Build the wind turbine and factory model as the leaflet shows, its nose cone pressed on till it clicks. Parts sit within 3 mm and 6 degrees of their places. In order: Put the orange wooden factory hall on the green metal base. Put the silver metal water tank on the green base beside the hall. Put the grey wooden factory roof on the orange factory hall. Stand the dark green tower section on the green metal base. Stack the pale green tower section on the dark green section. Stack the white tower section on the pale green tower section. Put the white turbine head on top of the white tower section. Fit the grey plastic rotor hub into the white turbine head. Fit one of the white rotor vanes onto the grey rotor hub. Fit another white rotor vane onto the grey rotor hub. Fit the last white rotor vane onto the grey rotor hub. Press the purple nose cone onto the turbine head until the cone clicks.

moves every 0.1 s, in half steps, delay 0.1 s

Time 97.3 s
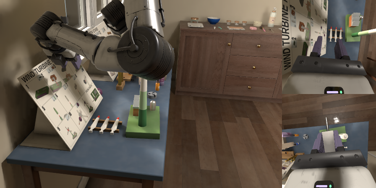C526 R511572484564577498496501400027e481559563 L447576461513577563598500480038e509544387

hold
hold
hold
R499502482e482494484
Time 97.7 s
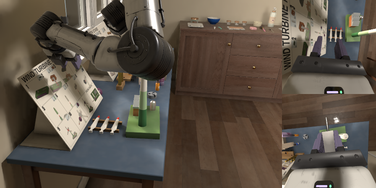C526 R511572484564577498496501400027e480559563 L447576461513577563598500480038e509544387

R498502466e467488468
R496502452500498500500e473488455
R497504450e489494452
R498508456
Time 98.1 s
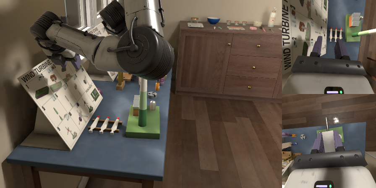C526 R511573475564577499497501400027e475557555 L447576461513577563598500480038e509543387

R498510466500500500500
R499510482
R500508493
R500508500
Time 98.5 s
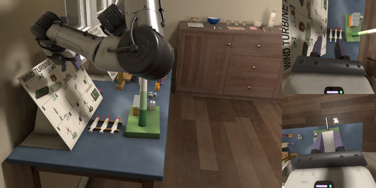C526 R510575470564576499497501400027e475557551 L447576461513577563598500480038e509544387

R499508502
R500508500
R500508500
R500510500
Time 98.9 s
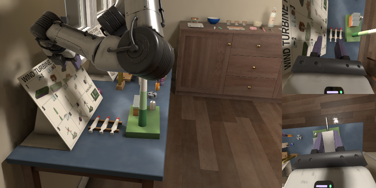C526 R510576471564576499497501400027e476557551 L447576461513577563598500480038e509544387

R500514500
R500518500
R500518500
hold
